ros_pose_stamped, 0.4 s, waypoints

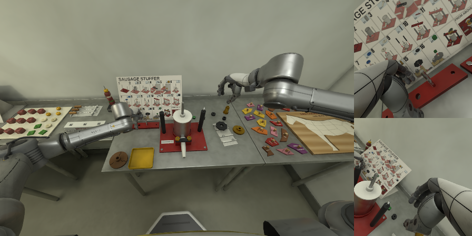R 578 -251 305, 17 7 -98, 92 35 19, 37, tips 14 24 134, 26 78 136, 6 77 135, -11 43 71. L 676 219 43, 0 0 -100, -100 1 0, 72, tips 11 -7 134, 25 -95 136, 7 -95 136, -12 -96 131. Base. Head -3 46. Camera 136 -5 638, 69 -4 -72, -5 -100 0
right_pose: {position: {x: 0.5775, y: -0.2509, z: 0.3047}, orientation: {x: 0.565, y: 0.820, z: 0.080, w: 0.051}}
right_gripper: {position: 0.0375}
right_thumb: {thumb_x: 0.0142, thumb_y: 0.0239, thumb_z: 0.1340}
right_index: {index_x: 0.0259, index_y: 0.0779, index_z: 0.1357}
right_middle: {middle_x: 0.0063, middle_y: 0.0773, middle_z: 0.1350}
right_ring: {ring_x: -0.0108, ring_y: 0.0434, ring_z: 0.0709}
left_pose: {position: {x: 0.6764, y: 0.2190, z: 0.0435}, orientation: {x: 0.704, y: -0.711, z: 0.001, w: 0.002}}
left_gripper: {position: 0.0721}
left_thumb: {thumb_x: 0.0115, thumb_y: -0.0071, thumb_z: 0.1340}
left_index: {index_x: 0.0249, index_y: -0.0953, index_z: 0.1356}
left_middle: {middle_x: 0.0066, middle_y: -0.0954, middle_z: 0.1355}
left_ring: {ring_x: -0.0117, ring_y: -0.0962, ring_z: 0.1315}
base: {forward: 0.0000, left: 0.0000, turn_left: 0.000}
head: {pan: -0.054, tilt: 0.803}

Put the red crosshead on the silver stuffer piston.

right_pose: {position: {x: 0.5609, y: -0.4106, z: 0.3125}, orientation: {x: 0.603, y: 0.793, z: 0.068, w: 0.052}}
right_thumb: {thumb_x: 0.0143, thumb_y: 0.0235, thumb_z: 0.1340}
right_ring: {ring_x: -0.0108, ring_y: 0.0432, ring_z: 0.0709}
left_pose: {position: {x: 0.6766, y: 0.2191, z: 0.0428}, orientation: {x: 0.704, y: -0.710, z: 0.001, w: 0.001}}
left_gripper: {position: 0.0724}
left_thumb: {thumb_x: 0.0109, thumb_y: -0.0070, thumb_z: 0.1340}
left_middle: {middle_x: 0.0067, middle_y: -0.0953, middle_z: 0.1355}
left_ring: {ring_x: -0.0117, ring_y: -0.0961, ring_z: 0.1315}
base: {forward: -0.0001, left: 0.0000, turn_left: 0.000}
